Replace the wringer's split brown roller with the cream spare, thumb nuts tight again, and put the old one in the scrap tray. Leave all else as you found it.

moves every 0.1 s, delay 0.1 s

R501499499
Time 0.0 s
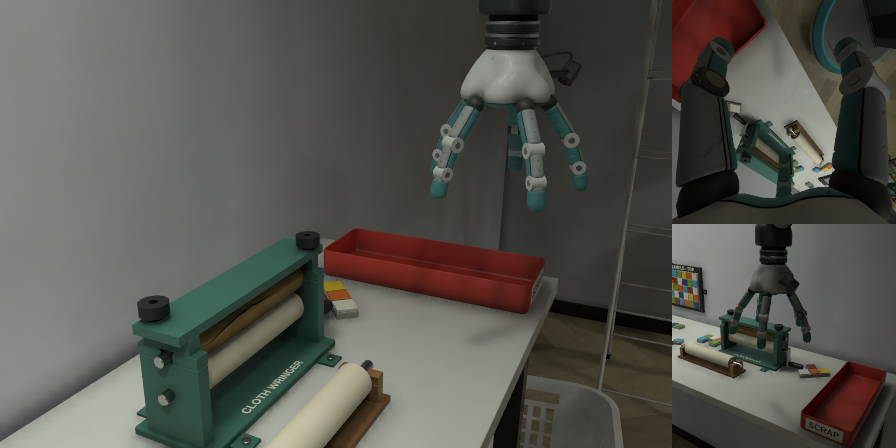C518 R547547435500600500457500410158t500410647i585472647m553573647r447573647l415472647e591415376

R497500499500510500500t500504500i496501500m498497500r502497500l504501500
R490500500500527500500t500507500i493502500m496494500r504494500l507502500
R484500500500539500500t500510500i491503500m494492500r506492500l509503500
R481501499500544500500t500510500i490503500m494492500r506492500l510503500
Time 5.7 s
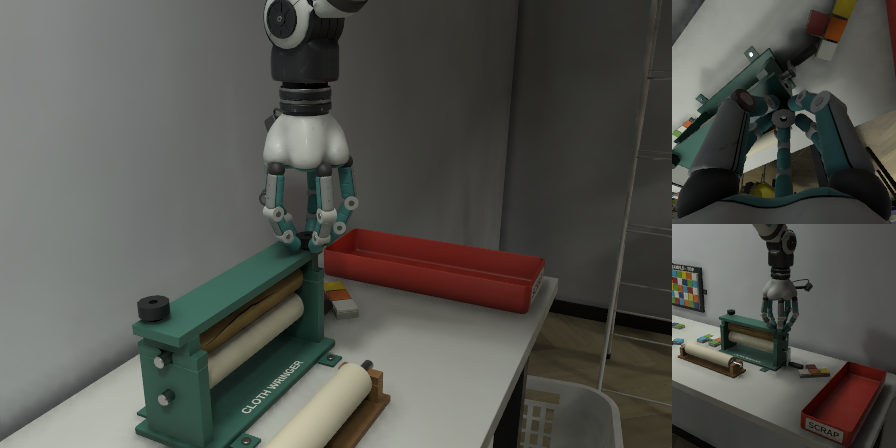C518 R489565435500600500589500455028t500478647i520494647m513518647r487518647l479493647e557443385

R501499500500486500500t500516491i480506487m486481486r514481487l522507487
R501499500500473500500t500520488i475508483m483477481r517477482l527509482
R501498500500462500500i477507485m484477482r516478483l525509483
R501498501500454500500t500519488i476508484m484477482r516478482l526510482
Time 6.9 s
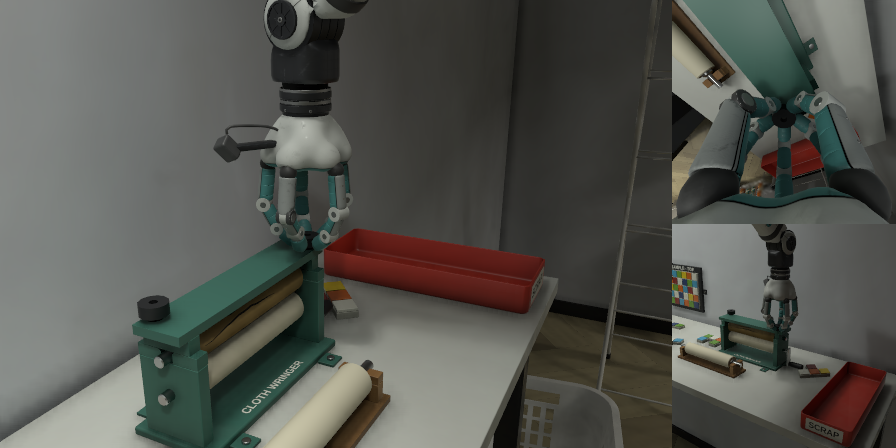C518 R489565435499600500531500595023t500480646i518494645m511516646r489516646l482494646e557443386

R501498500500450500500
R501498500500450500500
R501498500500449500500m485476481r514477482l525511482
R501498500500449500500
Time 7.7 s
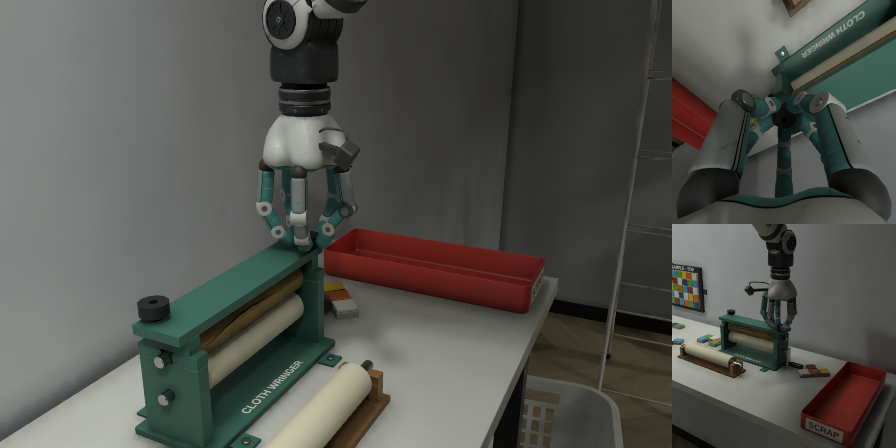C518 R489565435500600500406500534023t500480646i518494645m511516646r489515646l482494646e557443386

R501498500500449501500
R501497500500449501500
R501497501501449500500
R501498501501449500500
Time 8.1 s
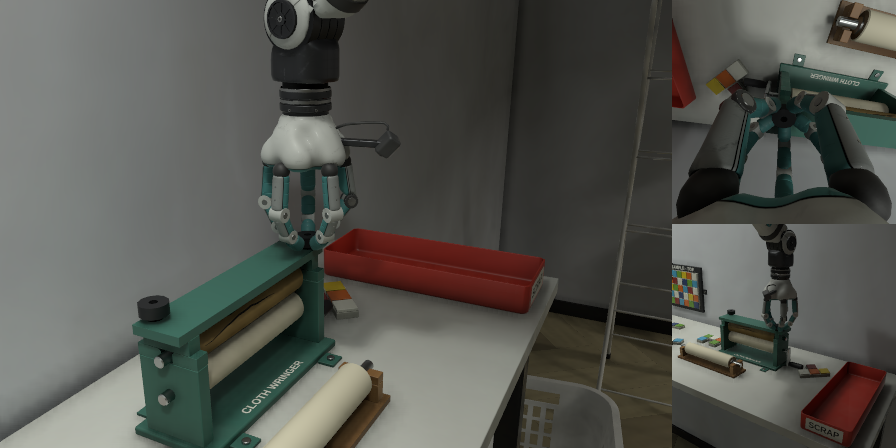C518 R489565435499600500409499459023t500480646i518494645m511516646r489515646l482494646e557443386

R501497500500450500500
R501497500500450500500i477508484m486475481
R501498501500449500500
R501497501500449500500
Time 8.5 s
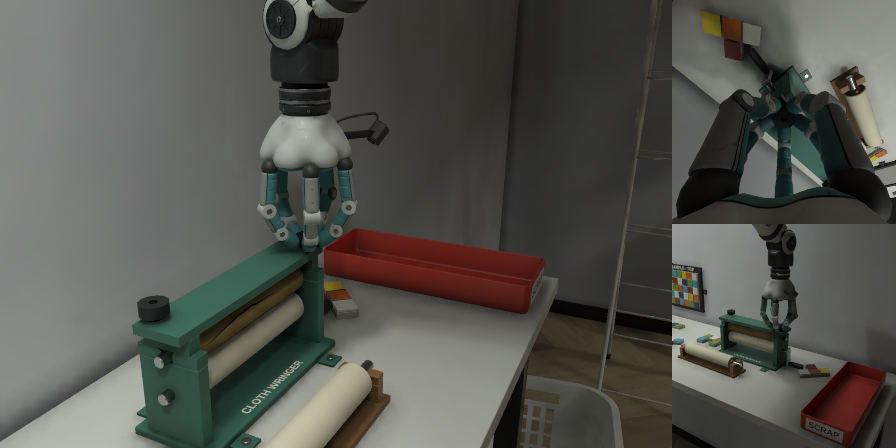C518 R489565435500600500463500407023t500480646i518494645m511516646r489515646l482494646e557443385

R501497500501450500500
R501498500501450501500
R501497501500450500500
R501497501500460500500
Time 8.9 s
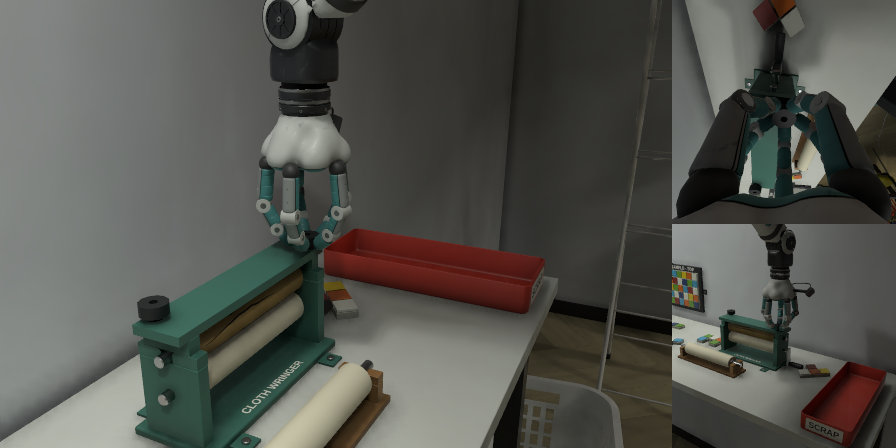C518 R489565435500600500538501408023t500480646i518494645m511516646r489516646l482494646e557443385

R501498501500480500500
hold
hold
Rt500516491i481506488m488479485r511480486l521509486
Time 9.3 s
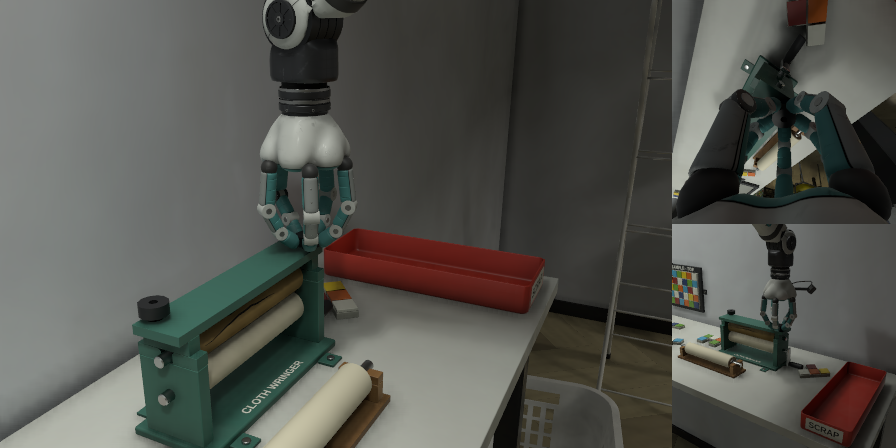C518 R489565435500600500569500428023t500480646i518494645m511516646r489516646l482494646e557443386

Rt500506497i492502496m495492495r504492495l508504495
R501498500t500499500i501500500m500500501r500500501l500500501
R501498500500503501500m501500500r500501500l499500500
R501499500500515500500t500499500
R501500500500528500500i500500499m500500499r500500499l500500499
R501500500500539500500t500497500i502499500m501502499r498500499l499499499
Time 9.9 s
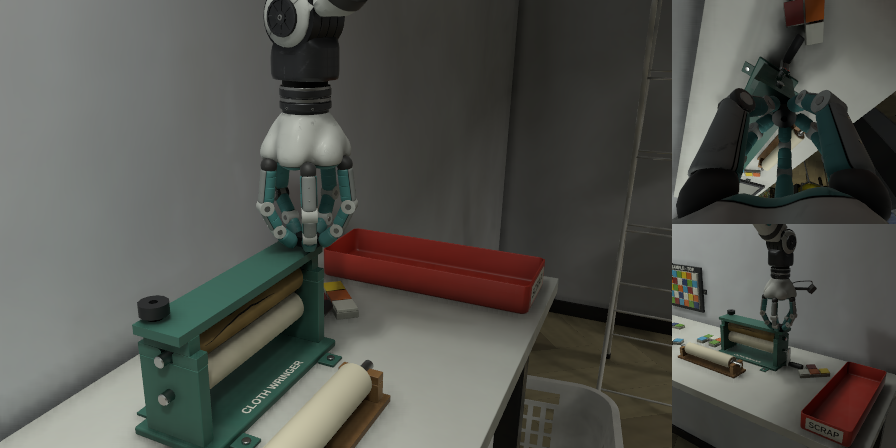C518 R489564435500600500562500421028t500478646i520493645m513517647r489519647l480494647e557443386

R501499500500547500500i503499500r497500499l498498499
R501499500500550500500t500499500
R502499499500550500500l499499500
R502499499500550500500i500501500
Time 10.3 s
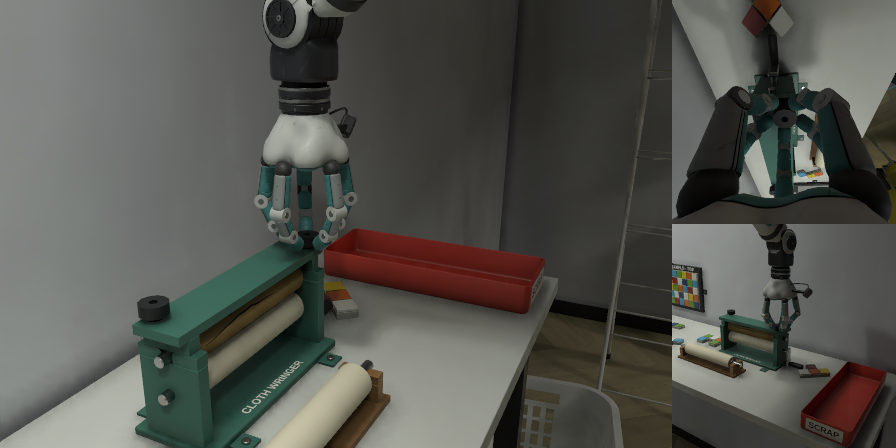C518 R489564435500600500500500400031t500476646i522492645m514519646r487519646l478493645e557443386

R501499500500551500500t500499500m501501500r499501500l498500501
R501499500500551500500i501500501r499502501
R501499500500550500500t500498501i502499501m501502501
R501499500500550501500
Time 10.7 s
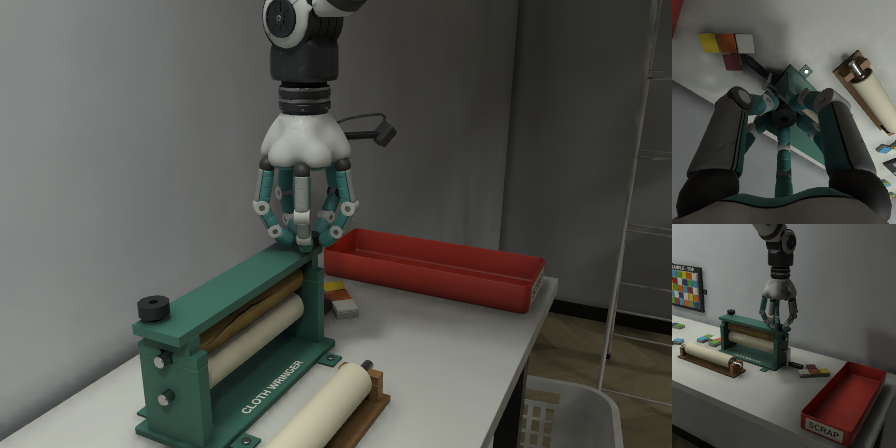C518 R489564435500600500430500429033t500476646i522493645m515520646r486520646l477493646e557443385

R501499500500551501500l499499500
R501499500500551500500
R501500500499550500500
R501500499499550500500
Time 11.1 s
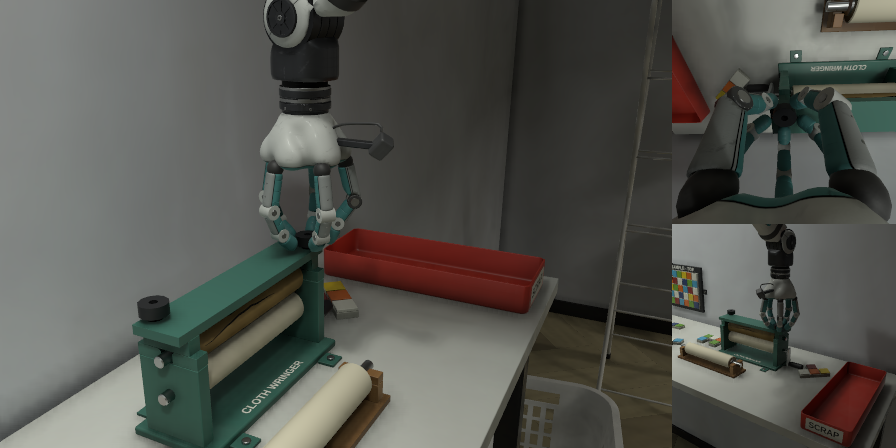C518 R489564435500600501400500498035t500474647i524492646m515521647r485521646l476492646e557443385

R502499500500551500500
R501498500500551500500
R501498500500550500500
R501499500500550500500
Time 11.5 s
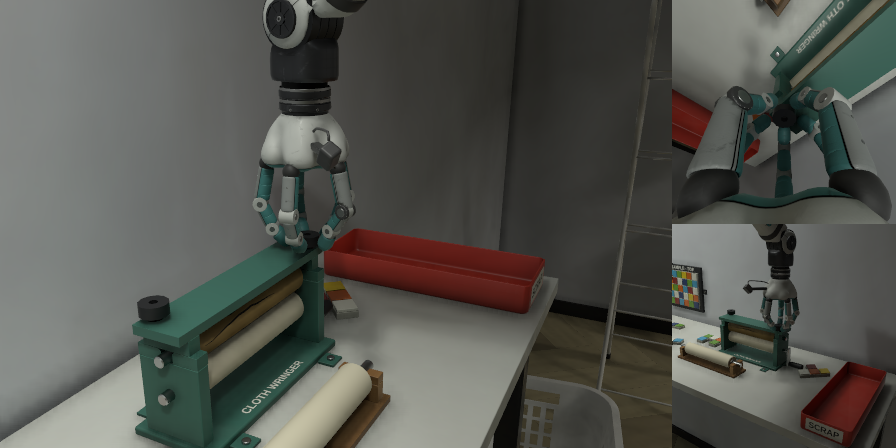C518 R489564435500600500427500568035t500474647i524492646m515521647r485521646l476492646e557443385

R501500500500550501500
R501499500500551501500
R501499500500551500500
R501499500500550500500
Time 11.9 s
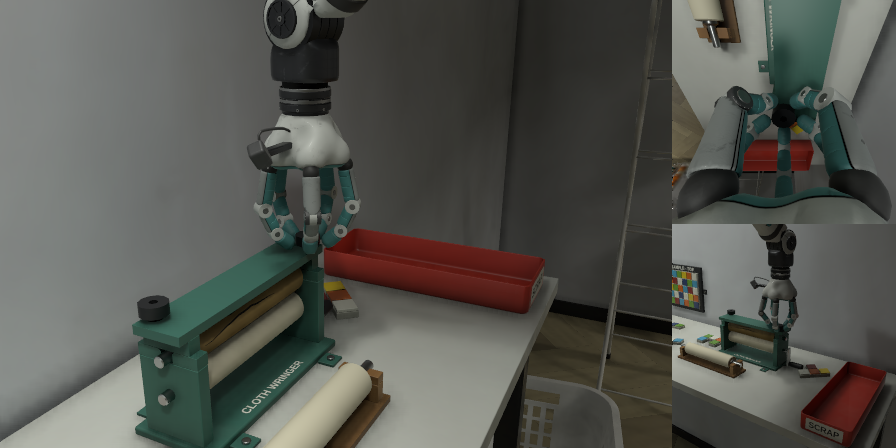C518 R489565435499600500494500600035t500474647i524492646m515521647r485521646l476492646e557443386

R501499499500550500500
R502499500500551500500
R502499500500551500500
R501499500500550501500
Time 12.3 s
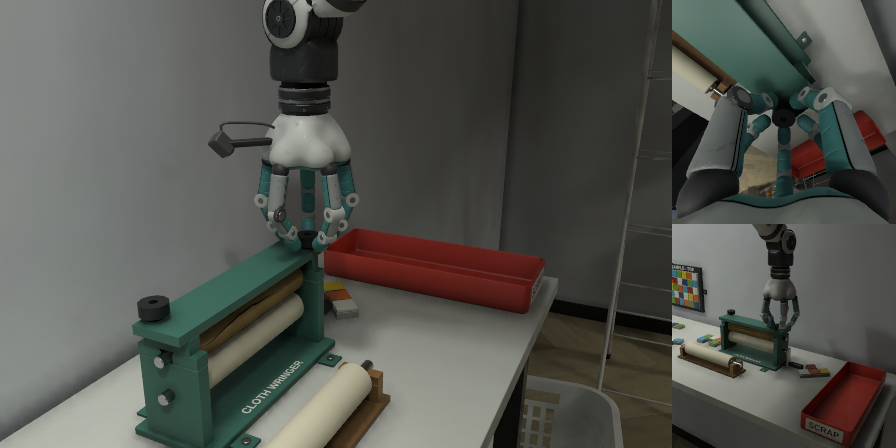C518 R489565435500600500566500575035t500474647i524492646m515521647r485521646l476492646e557443385

R501499500500550501500
R501499500500551500500
R501499499500550500500
R501499499500549500500
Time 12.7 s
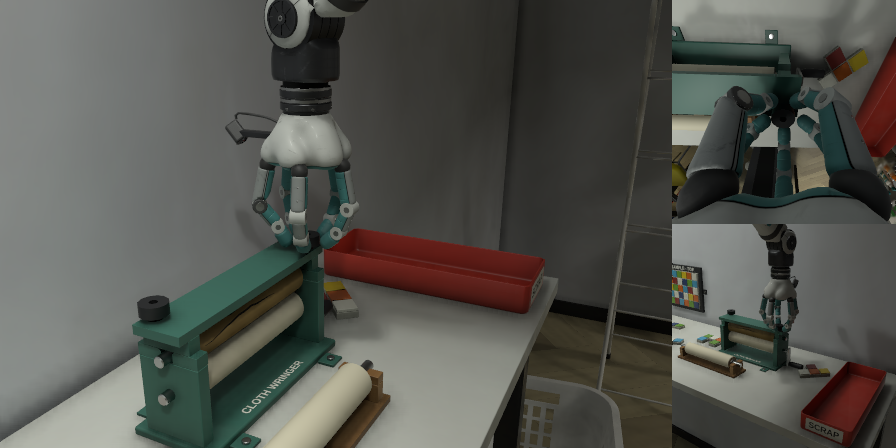C518 R489565435500600500600500508035t500474647i524492646m515521647r485521646l476492646e557443386

R501499500500540500500
R501499500500521500500
hold
hold
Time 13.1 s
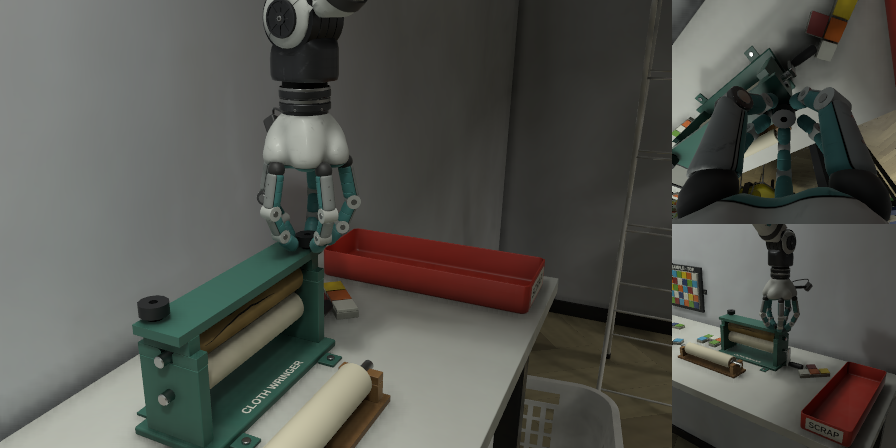C518 R489565435500600500589500454035t500474647i524492646m515521647r485521646l476492646e557443385

Rt500502500m499498500r501499500l500501500
R501499500500499500500t500506500i496501500m497496500r503496500l504502500
Rm497495500
R501499500500497500500t500505500m497495500r503496500l504501500
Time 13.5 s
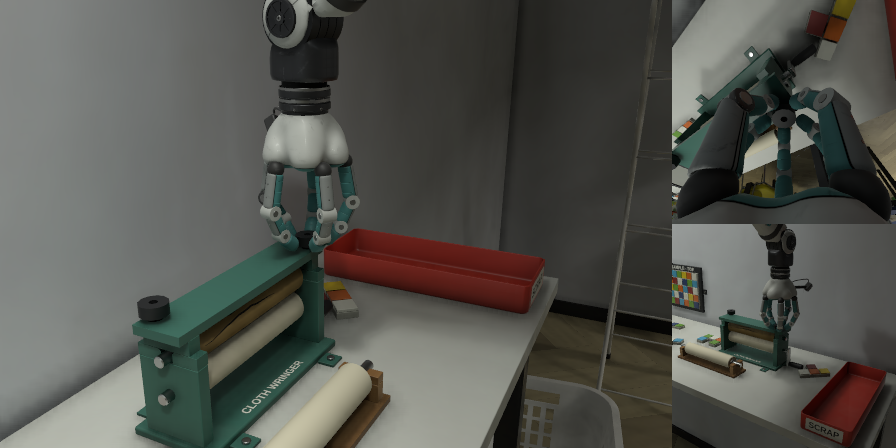C518 R489564435500600500589500455030t500478647i523492646m514519647r487519647l477493646e557443385

R501499500500486500500i496502500r500499500l504501500
R501499500500473500500t500505497i495502497m496495496r504494496l505502497
R501499500500461500500t500510494i489504493m492489492r509489492l511504493
R501499500500453500500t500511494i488504493m492488492r510488492l512504493
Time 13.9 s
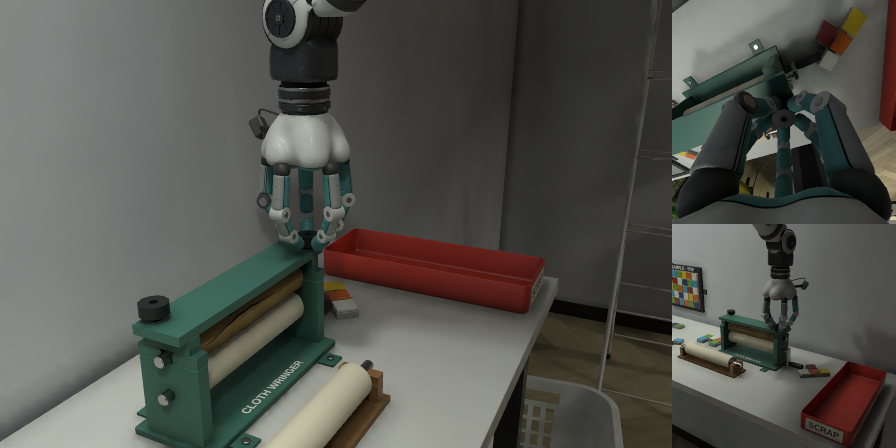C518 R489565435500600500598500482025t500480647i520494646m512516647r487517647l480494646e557443385

R502498500500450501500t500512493i486504492m491486491r512486490l514505492
R502498500500449501500t500514492i484505490m489484488r513484488l517505490
R501498500500449500500
R501498500500449500500i484506491m489484489r513485489
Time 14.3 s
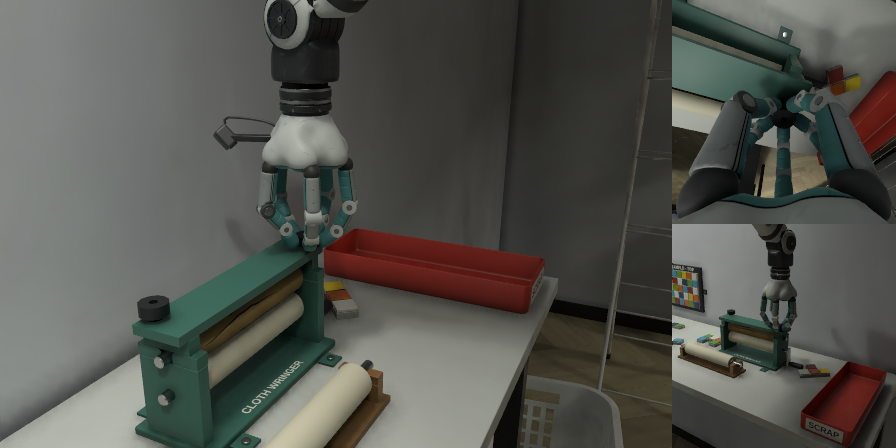C518 R489565435499600500584500555023t500481646i518493645m511515646r488516646l481494645e557443385

R501498500500450500500m489485489
R501497500500450500500
R501497500500449500500
R501498500500449500500
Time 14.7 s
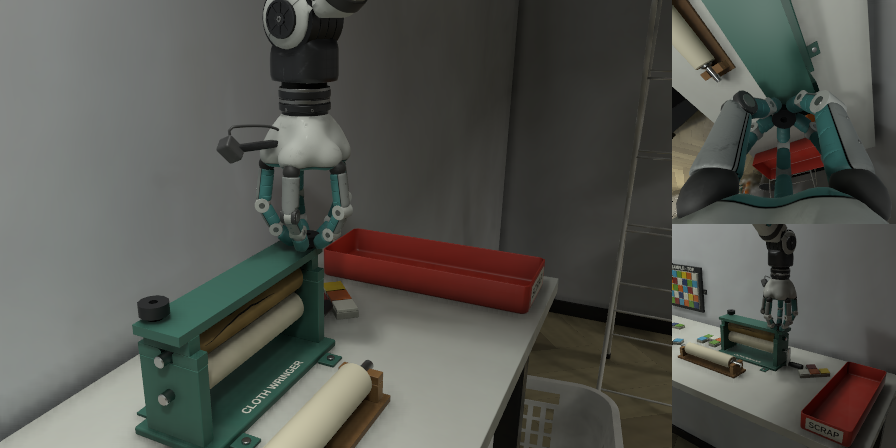C518 R489565435500600500522500598023t500481646i518493645m511515646r488516646l481494645e557443385

R501498500501449500500
R501497500500449500500
R501497501500450500500
R501498501500450500500
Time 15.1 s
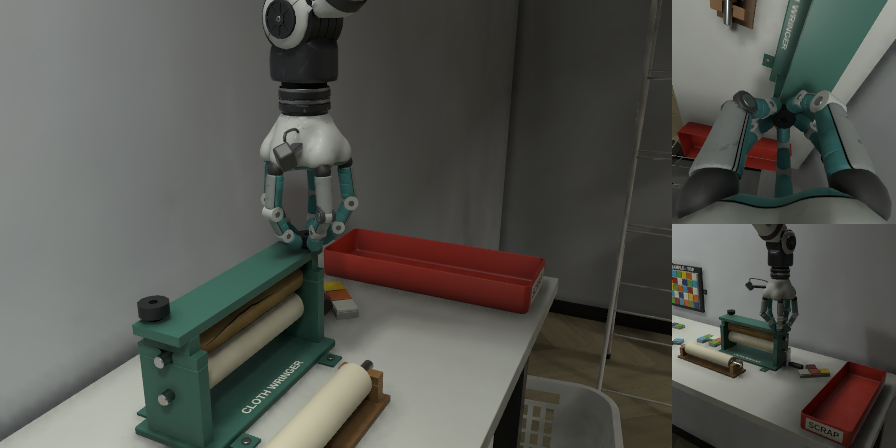C518 R489565435500600500447500585023t500481646i518493645m511515646r488516646l481494645e557443385

R501497500500449500500
R501497500500449500500t500515492i484507491r514486489
R501497501500450501500
R501497500500450501500
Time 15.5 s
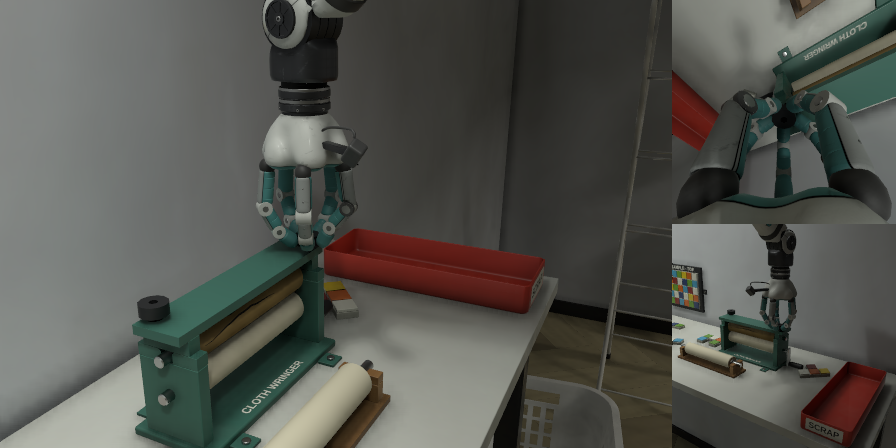C518 R489565435500600500403500524023t500481646i518493645m511515646r488516646l481494645e557443385

R501497500501449500500
R501497500501449500500
R501497500500449500500
R501497500500449500500m488485489r514485489l516504491
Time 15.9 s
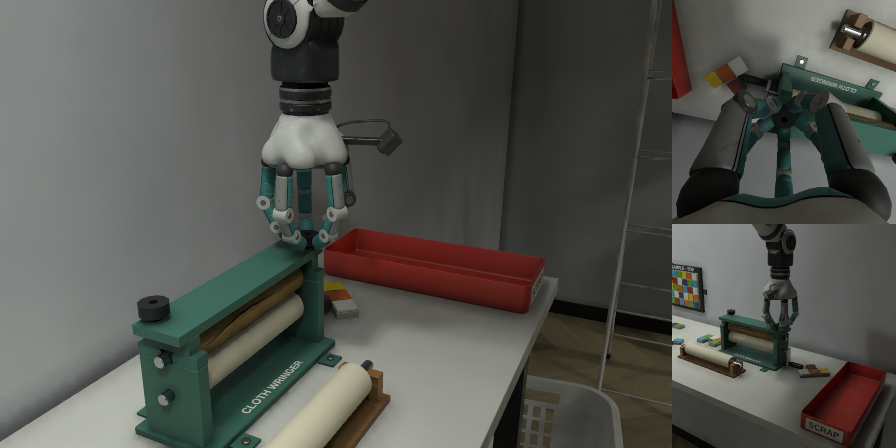C518 R489565435500600500413500450023t500481646i518493645m512516646r488516646l481494645e557443385

R501497500500450500500
R501497500500450500500
R501497500500449500500
R501497500500449501500
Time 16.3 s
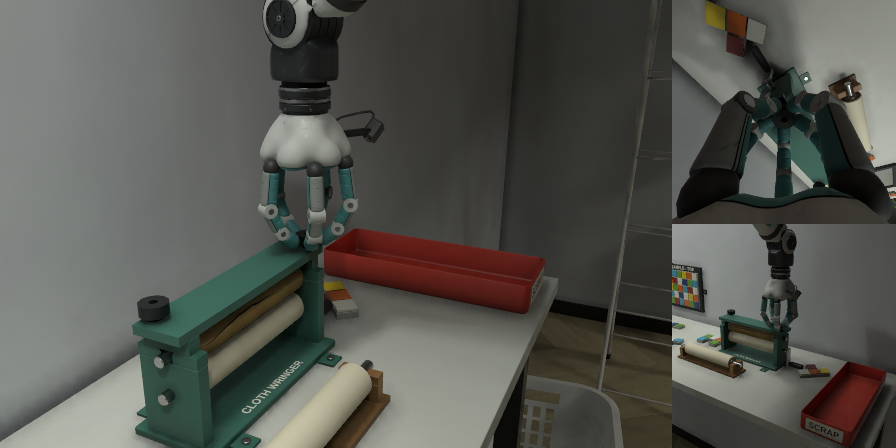C518 R489565435500600500473500404023t500481646i518494645m511516646r488516646l481494645e557443385

R501497500500449501500
R501497500501450500500
R501497500501450500500
R501497500500460500500r515485488l517503491
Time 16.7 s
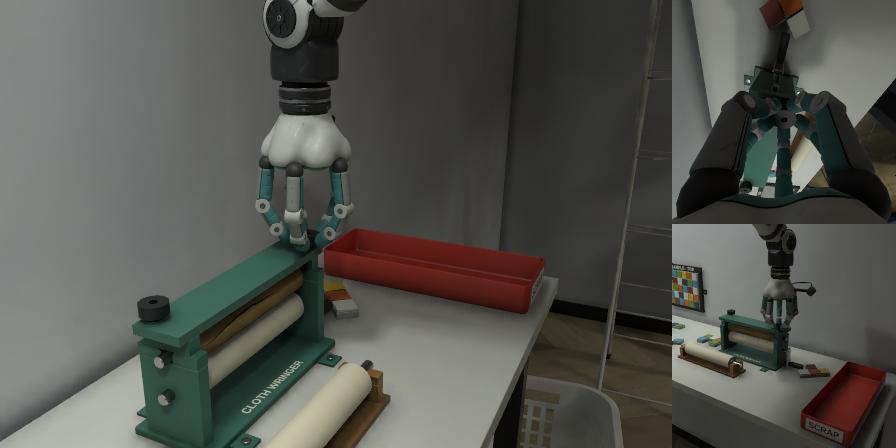C518 R489564435500600500547500412023t500481646i518494645m511516646r488516646l481494645e557443385

R501497500500480500500
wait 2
Rt500512494i487506493m491487492r513488491l513503493
R501498500t500504498i495502498m496495497r505495497l505501498
Rt500499500i501500500m500501500r499500500l499500500
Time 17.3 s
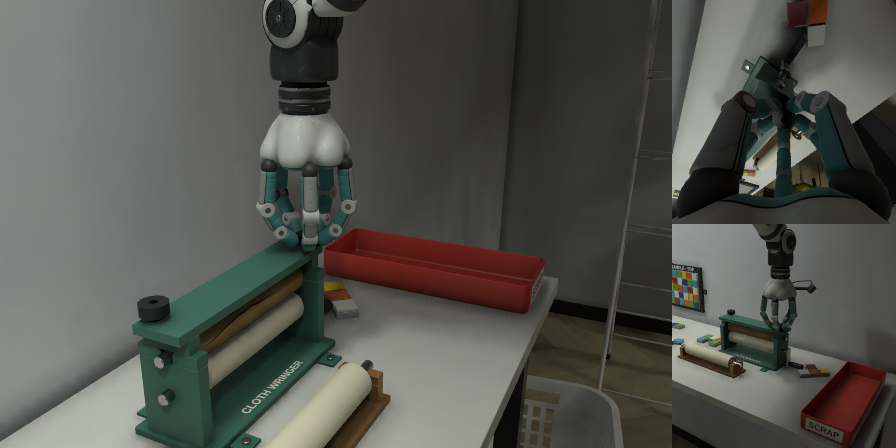C518 R489564435500600500569500428023t500481646i519494645m511516646r488517646l481494645e557443385

R502498500500503500500
R501499500500514500500t500499500m500500499r500500499
R501499499500527500500i500500499m500500499r500500499l500499499
R501499499500539500500t500498499i502499499m501502499r499502499l498498499
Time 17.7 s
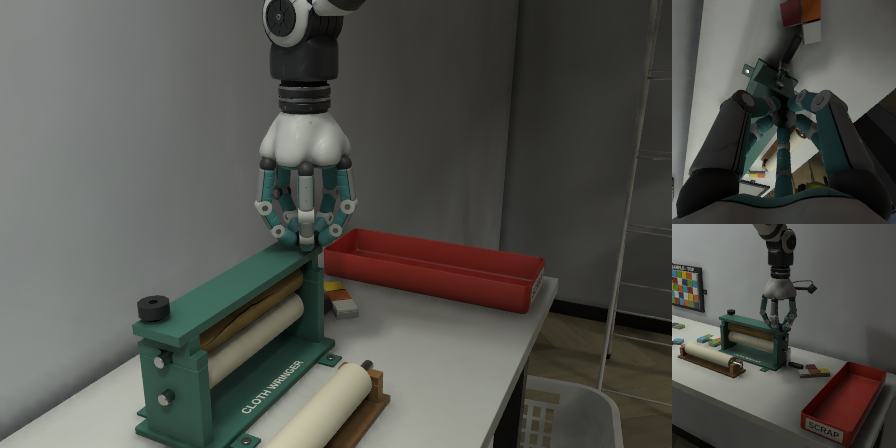C518 R489564435500600500558500418027t500480646i520493646m513518646r487518646l479495646e557443385

R502499500500547500500t500497500i503499500m502503500r498503500l497498500
R502500500500550501500r499502500
R501500500500551501500t500498500i501500500l499500500
R501499499499551500500t500498500i501500500l500500501
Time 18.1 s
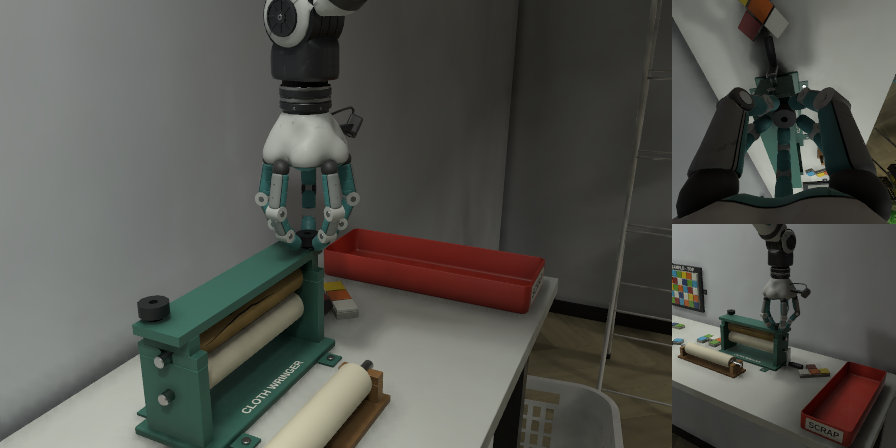C518 R489564435499600501490501400033t500477646i523492645m515520646r485520646l477493645e557443385

R501499499499550500500t500498500i501500501r500501501l499500501
R501499500500550500500i502500501
R501499500500550500500
R501499500500551500500t500499500l499499500
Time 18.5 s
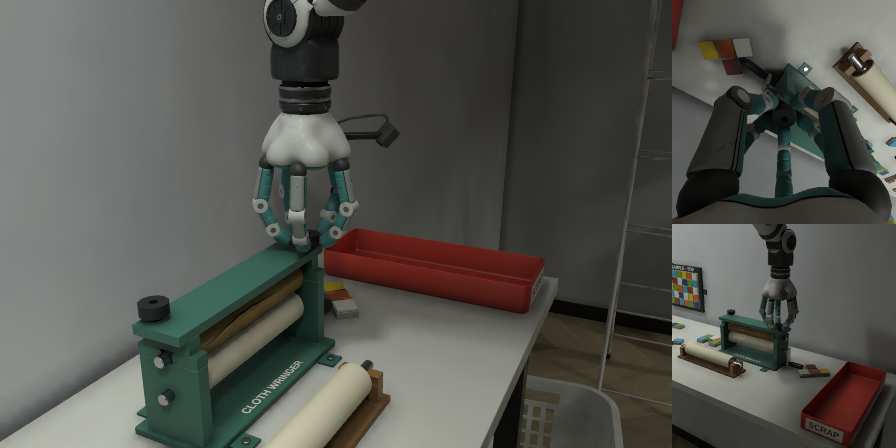C518 R489564435500600500424500435035t500475646i524492646m515520646r485521647l476493646e557443385

R501499500500551500500
R501499500500550500500
R501499500500550500500
R501499500500551500500
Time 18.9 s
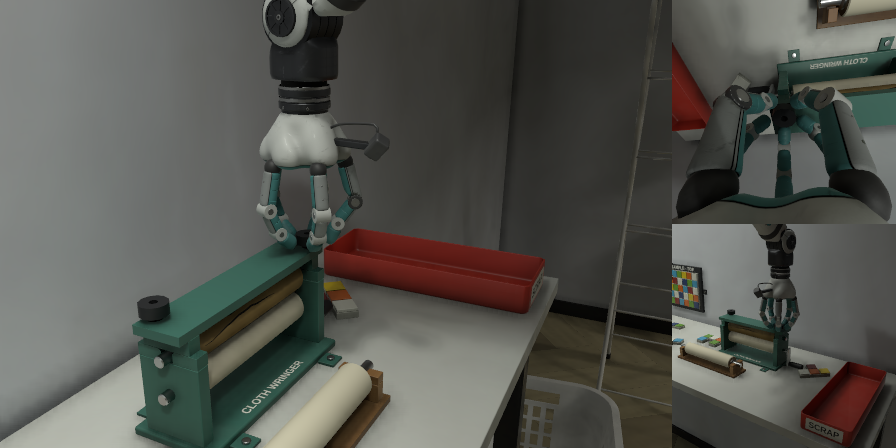C518 R489564435500600500400500506035t500474646i524492646m515520646r485521647l475492646e557443385

R501499500500551501500
R501499500500550501500
R502499500500550500500
R502499500499551500500
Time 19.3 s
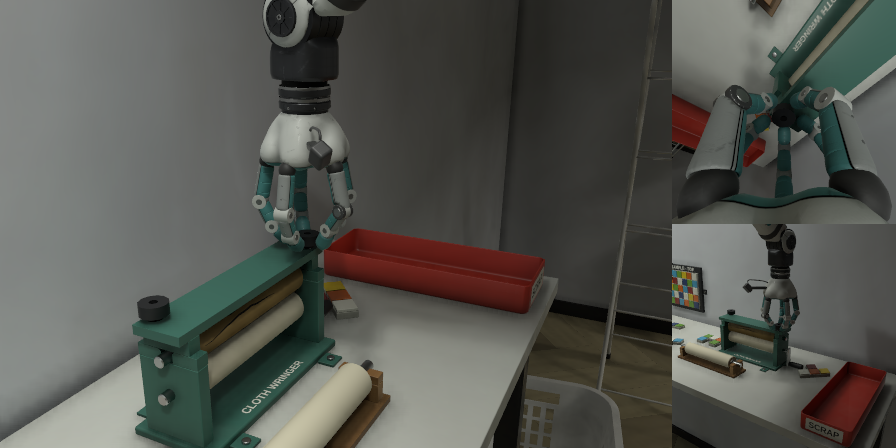C518 R489564435500600500433499574035t500474646i524492646m515520646r485521647l475492646e557443385

R501499500500551501500
R501499500500550500500
R501499499500550500500
R501499499500551500500
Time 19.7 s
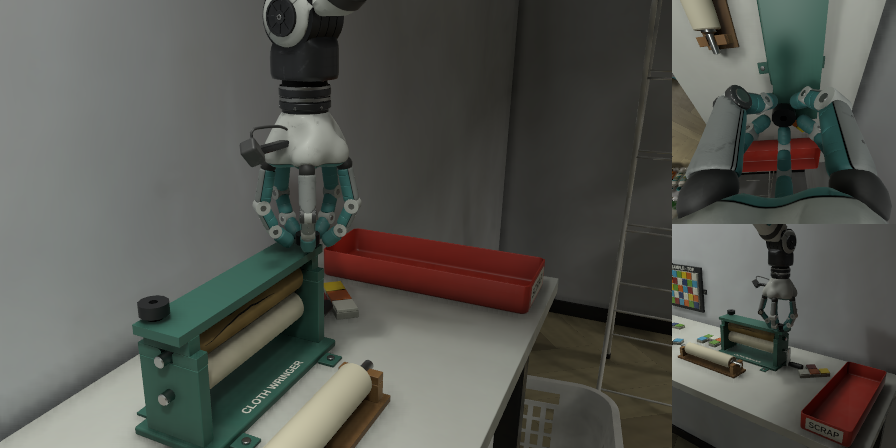C518 R489564435500600500504500600035t500474646i524492646m515520646r485521647l475492646e557443385

R501499500500551501500
R501499500500550501500
R501499500500550500500
R501499500500550500500
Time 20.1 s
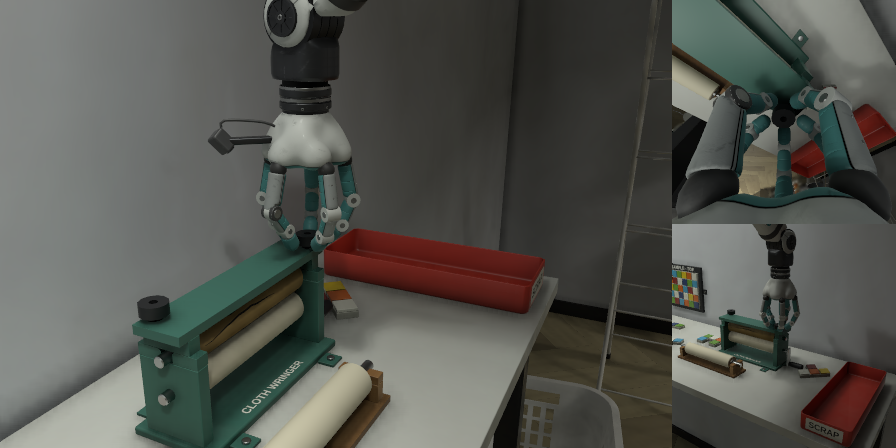C518 R489564435500600500572500569035t500474646i524492646m515520646r485521647l475492646e557443385

R501499500500551500500
R501499500500551500500
R501499500500550500500
R501499500500550501500
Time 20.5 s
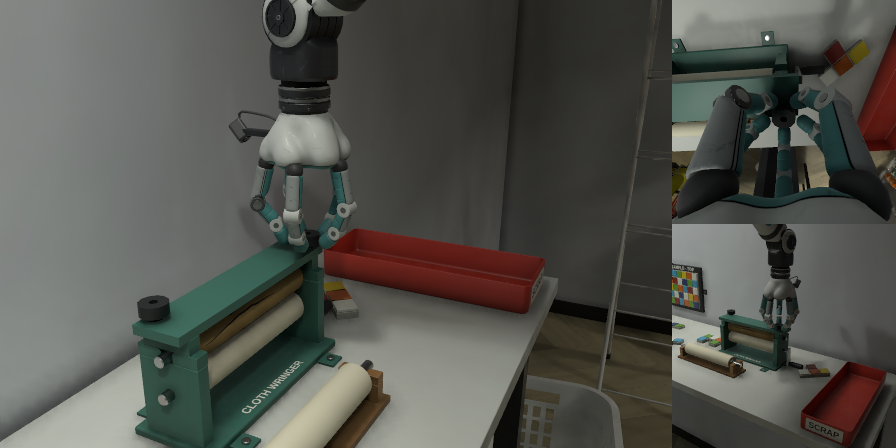C518 R489564435500600500600500499035t500474646i524492646m515520646r485521647l475492646e557443385

R501499500500540501500
R502499499500520500500
hold
R501499500
